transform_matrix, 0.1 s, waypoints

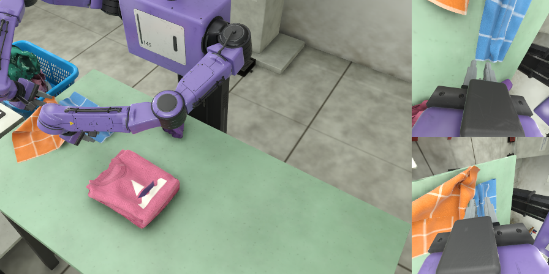R 417 -325 882, -63 -1 -78, -78 -1 63, 20. L 434 -85 857, -51 -4 -86, -86 1 51, 20. Base. Camera 924 706 1835, -54 -36 -76, -55 84 0
right matrix: 0.009 -0.780 -0.626 0.417 -1.000 -0.007 -0.005 -0.325 0.000 0.626 -0.780 0.882; gripper: 0.020
left matrix: 0.009 -0.860 -0.510 0.434 -0.999 0.011 -0.036 -0.085 0.037 0.510 -0.859 0.857; gripper: 0.020
base: 0.000 0.000 0.000

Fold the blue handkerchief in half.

right matrix: 0.009 -0.775 -0.632 0.417 -1.000 -0.008 -0.004 -0.324 -0.002 0.632 -0.775 0.883
left matrix: 0.009 -0.856 -0.517 0.434 -0.999 0.011 -0.036 -0.085 0.036 0.517 -0.855 0.858
